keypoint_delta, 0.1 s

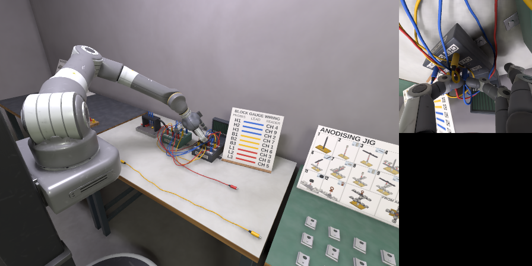R 52 579 986, 57 82 11, -22 2 98, 5, tips 0 -17 159, 30 94 176, 0 11 161, -30 95 176. Camera 667, 2 49 87, 100 -4 0

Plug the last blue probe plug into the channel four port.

R497500504498500504500500495t500507496i500500501m500488493r500500500
